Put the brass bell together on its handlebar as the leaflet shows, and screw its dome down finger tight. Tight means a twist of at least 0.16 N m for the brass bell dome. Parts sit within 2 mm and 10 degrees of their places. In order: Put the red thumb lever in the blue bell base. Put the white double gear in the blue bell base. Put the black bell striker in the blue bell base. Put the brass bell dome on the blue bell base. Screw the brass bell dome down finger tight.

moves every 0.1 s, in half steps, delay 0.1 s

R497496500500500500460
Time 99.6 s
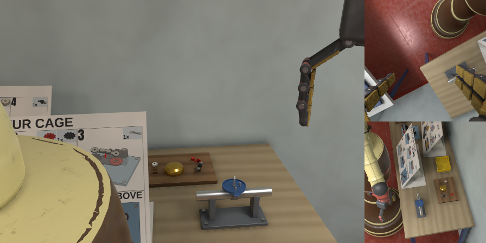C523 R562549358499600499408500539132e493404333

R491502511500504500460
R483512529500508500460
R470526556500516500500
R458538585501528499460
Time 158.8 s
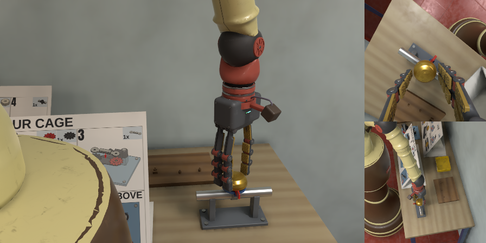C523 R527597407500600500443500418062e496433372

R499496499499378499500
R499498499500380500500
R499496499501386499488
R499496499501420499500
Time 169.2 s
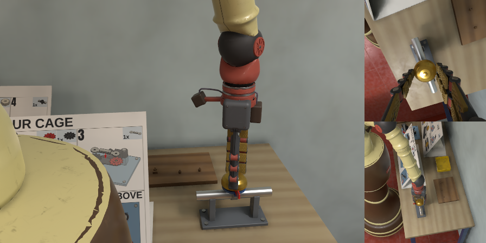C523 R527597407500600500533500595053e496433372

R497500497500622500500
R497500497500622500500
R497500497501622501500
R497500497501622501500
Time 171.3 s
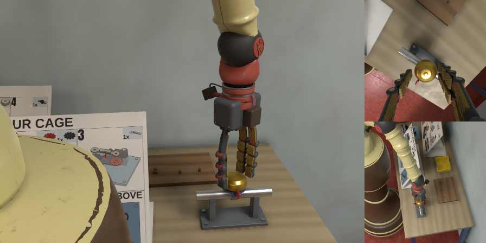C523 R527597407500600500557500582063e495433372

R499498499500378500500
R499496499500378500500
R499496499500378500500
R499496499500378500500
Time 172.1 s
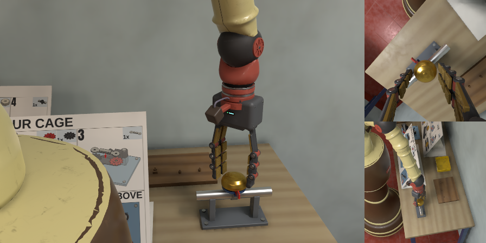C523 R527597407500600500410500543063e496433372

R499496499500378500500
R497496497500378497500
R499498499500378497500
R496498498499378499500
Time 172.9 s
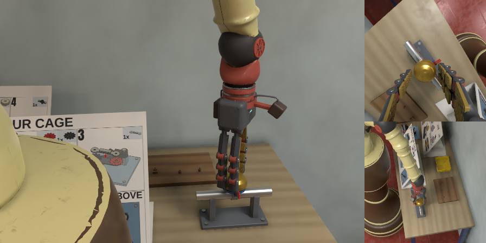C523 R527597407500600500462500408063e496433372

R499498499501380499500
R499498499501386499487
R497498497500422500500
R496498498500460500500
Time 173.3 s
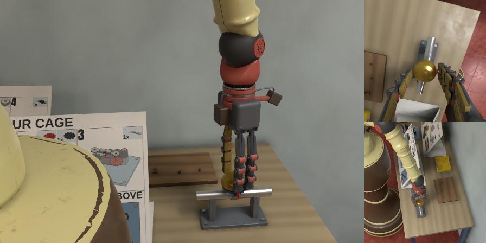C523 R527597407500600500542500409063e496434372

hold
R499496499
R499496499500500500500
hold
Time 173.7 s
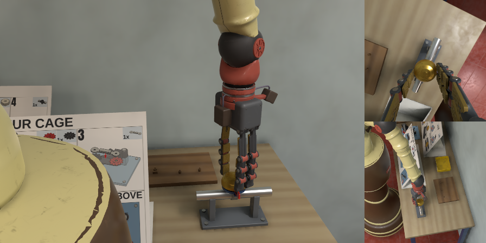C523 R527597407500600500550500414053e496434372

hold
hold
R499498499500548500500
R499498499500596500500
R500498497500620500500
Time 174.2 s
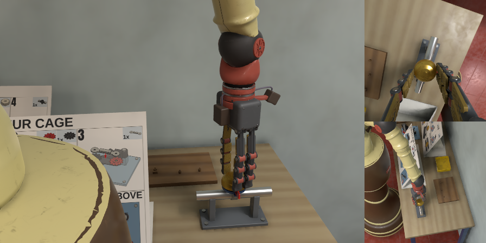C523 R527597407500600500531500405053e496434372

R500498497500622500500
R500498497500622500500
R500498497500622500500
R499498496500622500500
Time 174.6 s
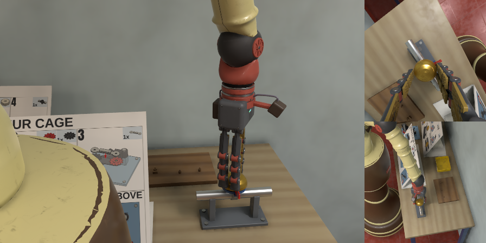C523 R527597407500600500448500415053e495433372

R499498496501622501500
R499498496501622501500
R499498496500622503500
R498498494499622501500
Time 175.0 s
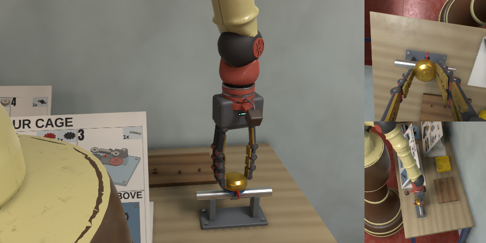C523 R527597407500600501401500485053e495433372

R498498494499622501500
R496498496500622500500
R496498496501622501500
R496498496501622501500
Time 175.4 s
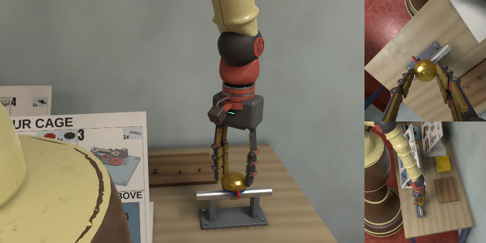C523 R528597407501600500424501565053e495433372

R496500496500622503500
R495500497500622503500
R495500497500622500500
R495500497500622500500
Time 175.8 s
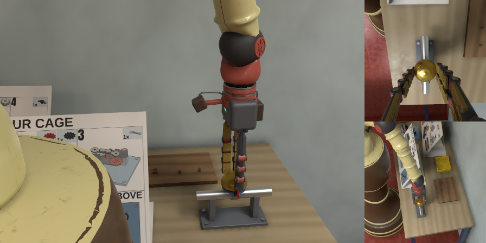C523 R528597407500600500512500599053e495433372

R496500498501622501500
R496500498501622501500
R496500498501622501500
R496500498500622500500
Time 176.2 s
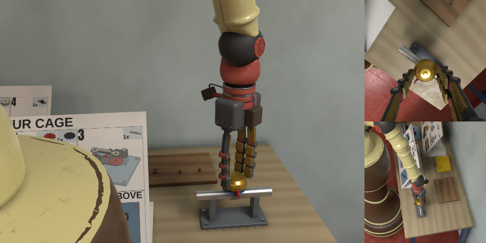C523 R527597406500600500583500555053e496433372

R497500500501622501500
R497500500501622501500
R497500500501614501515
R497500500500578500510
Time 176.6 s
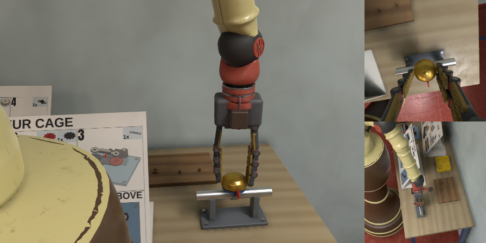C523 R527597406500600500599500483053e496433372

R499500499500540500500
hold
hold
hold
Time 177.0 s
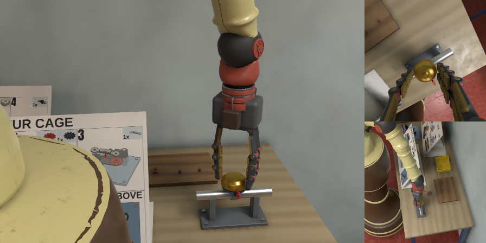C523 R527597407500600500590500457063e496434372

R497494500500500500500
hold
R499496499
R499498499
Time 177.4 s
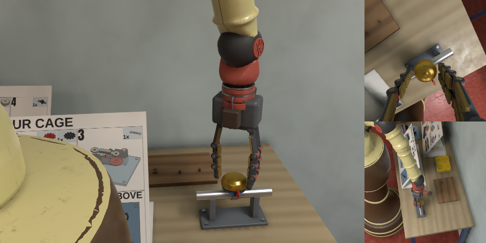C523 R527597407500600500590500457063e496433372

hold
hold
R499496499500452500500
R499494499500404500500
R499494499500380500500
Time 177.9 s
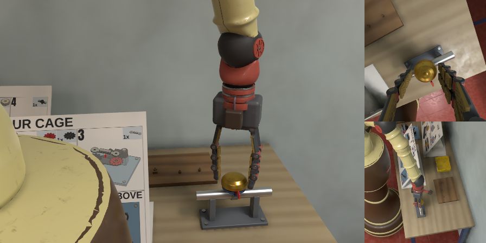C523 R527597407500600500599500488063e496433372

R499496499500378500500
R499498499500378500500
R499498499500378500500
R499496499500378500500
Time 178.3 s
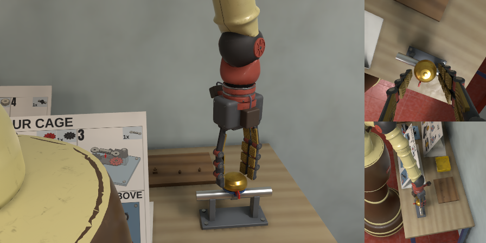C523 R527597407500600500580500559063e496434372

R497496497501378499500
R497496497501380499500
R497498497499380499500
R499498499499378499500
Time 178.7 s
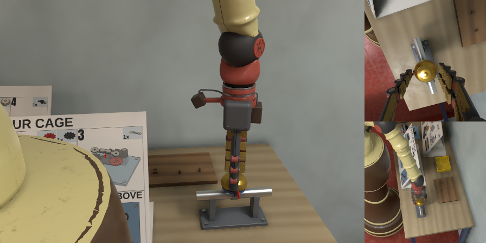C523 R527597407500600500507500600063e496433372

R497498500500378500500
R499496499500378500500
R499496499500378500500
R499496499501378499500
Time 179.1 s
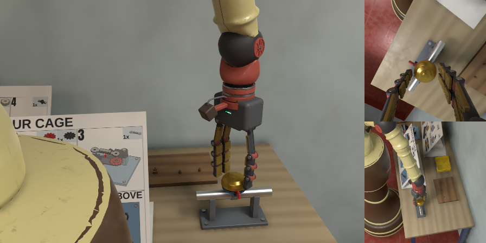C523 R527597407500600500421500562063e495434372

R499498499501380499500
R499498499500380497500
R499496499499378499500
R499496499499378499500
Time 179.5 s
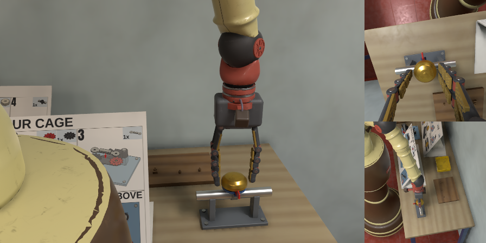C523 R527597407500600500400500491063e495434372

R499496499500378500500
R497498500500380500500
R499496499501380499500
R499498499501378499500
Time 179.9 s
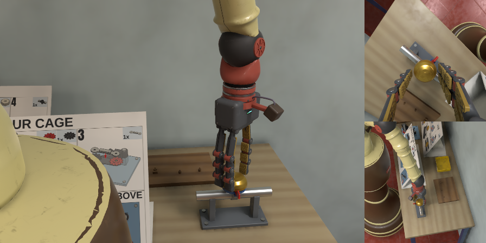C523 R527597407500600500442500419063e496434372

R497496497500378500500
R497496500499378499500
R497496500500386497487
R499498499501422499500
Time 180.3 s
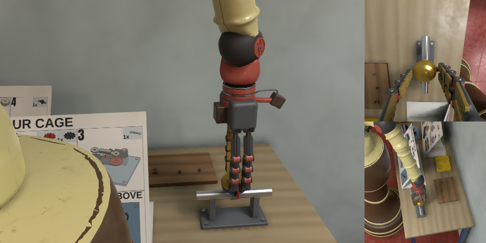C523 R527597407500600500524500403063e495434372

R497498497500462500500
R499498499500488500500
R499498499500496500500
hold
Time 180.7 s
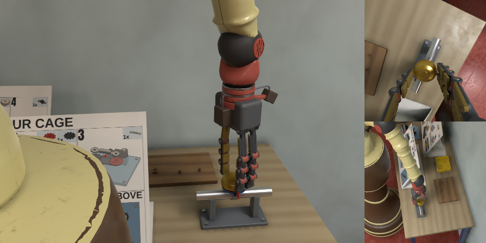C523 R527597407500600500549500413054e495434372

hold
hold
hold
R499498499500548500500
R499498499500596500500
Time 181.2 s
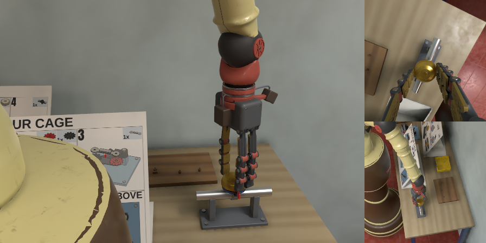C523 R527597407500600500548500412053e495434372

R499498499500620500500
R499498499501620501500
R497498497501622501500
R497498497501622501500
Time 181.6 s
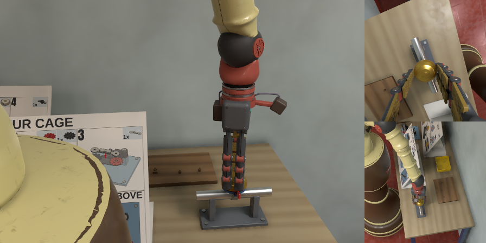C523 R527597407500600501457500410053e495434372

R497498497499622501500
R497498497499622501500
R497498497500622500500
R497498497501622501500
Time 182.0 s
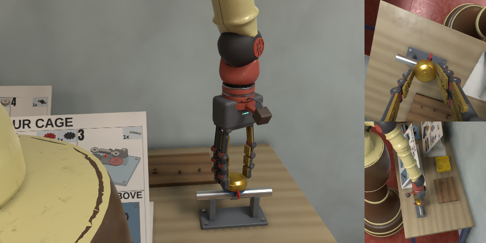C523 R527597407501600500403500475053e495434372

R497498497501620501500
R497498497501620501500
R497498497500622500500
R497498497501622501500
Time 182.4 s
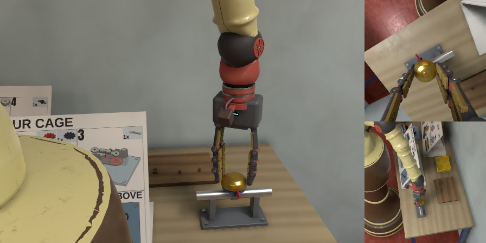C523 R527597407501600500412500547053e495434372

R496498498501622501500
R496498498501622501500
R496498498500622503500
R496498498501622501500
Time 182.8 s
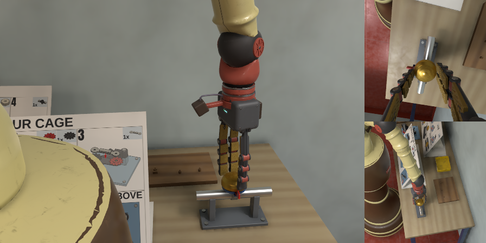C523 R527597407500600500490500599053e495434372

R496498498500622500500
R497500500500620500500
R497500500501620501500
R497500500501622501500
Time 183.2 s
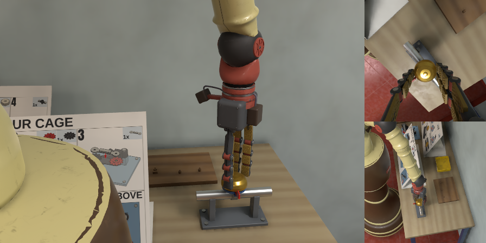C523 R527597407500600500561500580053e495434372

R499500499500622500500
R499500499500622500500
R499500499500622500500
R499500499500614500514
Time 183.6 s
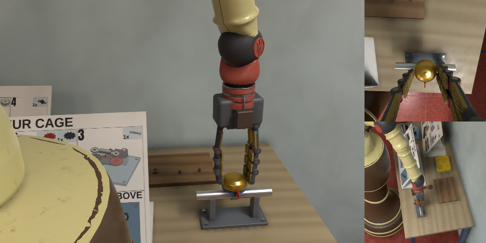C523 R527597407500600500600500494053e496434372

R499500499500578500510
R499500499501540501500
hold
R499500499500502500500
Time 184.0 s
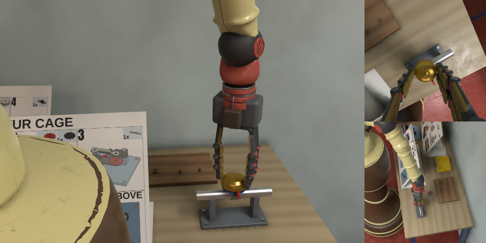C523 R527597407499600500591501458056e496434372

hold
hold
hold
hold
R499494499500452500500
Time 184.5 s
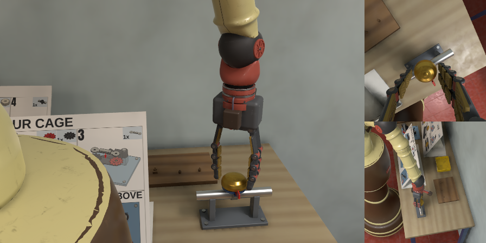C523 R527597407500600500591500458063e496434372

R499494499500404500500
R499494499501378499500
R499496499501376499500
R497496497500376500500
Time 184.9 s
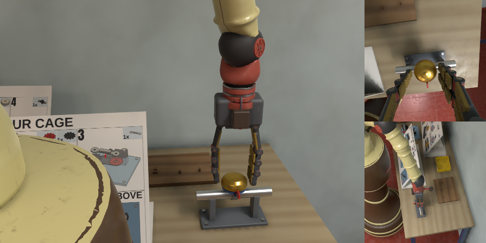C523 R527597407500600500599500511063e495434372

R499496499499378499500
R499498499499378499500
R499498499500378500500
R497498497500378500500
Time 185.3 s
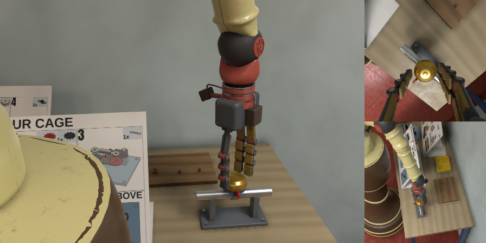C523 R527597407500600500555500583063e495434372

R499496499500378500500
R499496499500378500500
R499496499500378500500
R499498499501376499500
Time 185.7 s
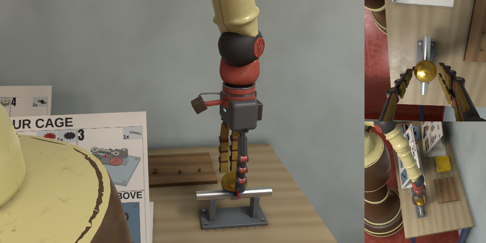C523 R527597407500600500462500592063e496434372

R499502499500376497500
R499502499500378497500
R497502500499378499500
R499502499500378500500
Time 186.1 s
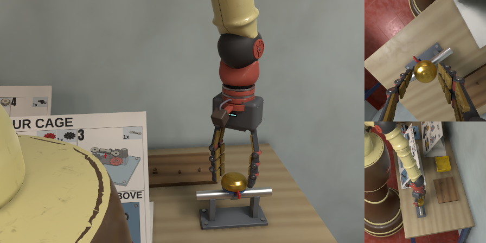C523 R527598407500600500408500540063e495434372

R499502499500378500500
R499502499500378500500
R499502499500384497485
R499500499501420499500
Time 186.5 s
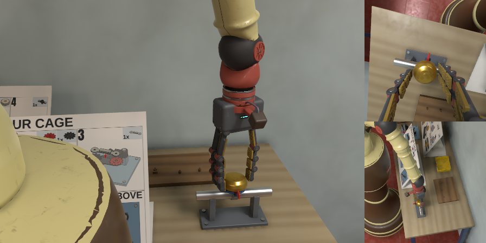C523 R527599407500600500410500456063e496435372

R499498499500460500500
hold
hold
hold
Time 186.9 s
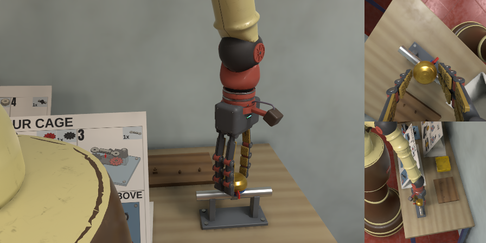C523 R527599407500600500433500426061e496435372

hold
hold
R496496498500500500491
hold
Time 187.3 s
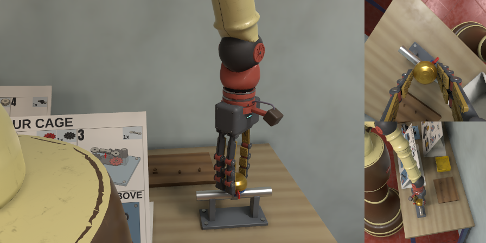C523 R527599407500600500433500426055e496435372

hold
R496496498500522500500
R496496498500544500500
R496496498500556500500
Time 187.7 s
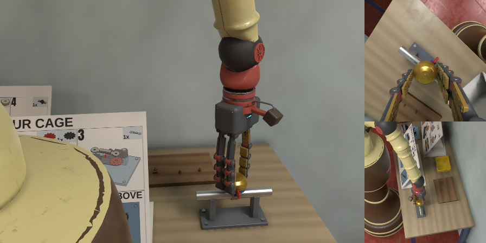C523 R527599407500600500430500429055e496435372

R497496500500556500500
R497496500500556500500
R497496500500558500500
R497496500500558500500
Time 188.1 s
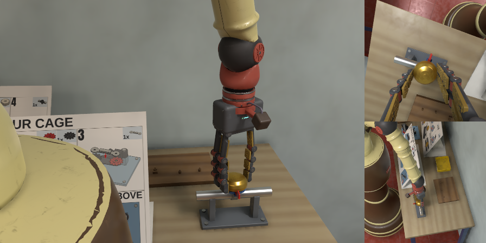C523 R527599407500600500406500466055e496435373

R499496499500556500500
R499496499500556500500
R499496499500556500500
R499496499500556500500
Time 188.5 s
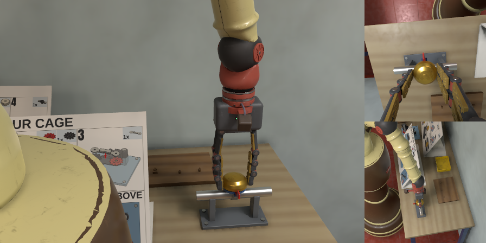C523 R527599407500600500400500501055e496435373

R499496499500552500500
R499496499500498500500
hold
hold
